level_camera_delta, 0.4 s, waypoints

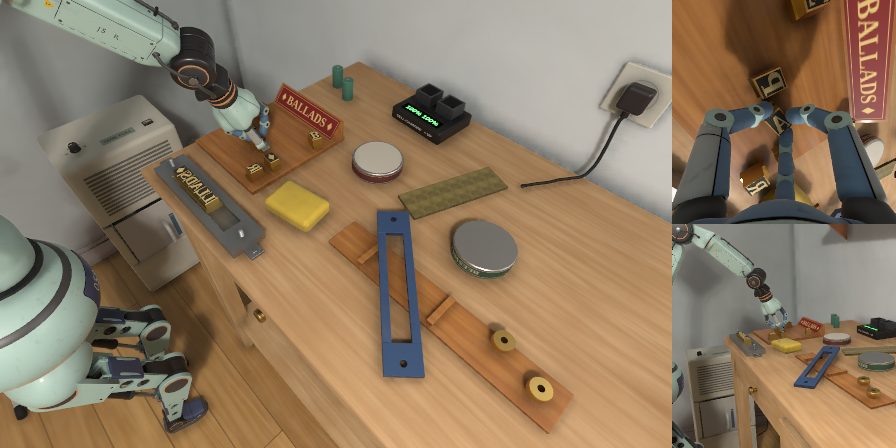R -175 546 697, 26 90 34, 97 -22 -14, 22, tips 0 -23 146, 10 6 142, -18 14 146. Base. Camera 1577, 0 78 63, 100 0 0

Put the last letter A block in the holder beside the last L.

R498472496499500500485t500507497i500500500m507490496
